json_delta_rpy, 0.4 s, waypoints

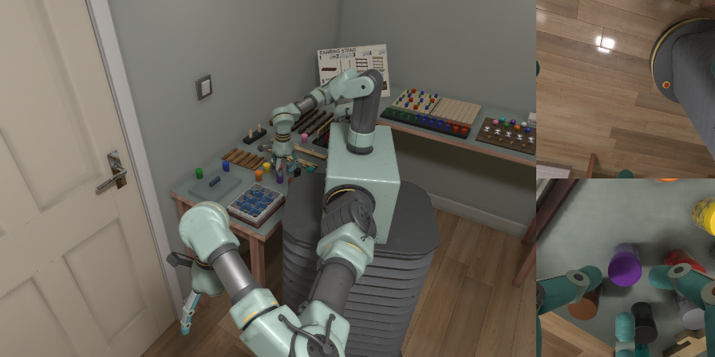R 279 -402 60, 0 0 -100, -21 -98 0, 45, tips 0 -31 146, 26 15 147, -27 15 146. L 306 402 266, 0 0 -100, 35 -94 0, 142, tips 0 82 147, 71 -41 147, -71 -41 147. Base. Camera 107 863 966, 15 -79 -60, -99 -17 -2

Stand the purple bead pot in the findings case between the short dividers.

{"right": {"position": {"x": -0.7, "y": 0.6, "z": -16.1}, "rotation": {"roll": -0.4, "pitch": -0.3, "yaw": 0.0}, "thumb": {"thumb_x": 0.0, "thumb_y": 0.5, "thumb_z": -0.3}, "index": {"index_x": 0.4, "index_y": 0.0, "index_z": 0.2}, "middle": {"middle_x": 0.1, "middle_y": -0.2, "middle_z": 0.1}}, "left": {"position": {"x": 0.1, "y": 0.0, "z": -0.1}}, "base": {"forward": 0.1, "left": 0.0, "turn_left": 0.0}}
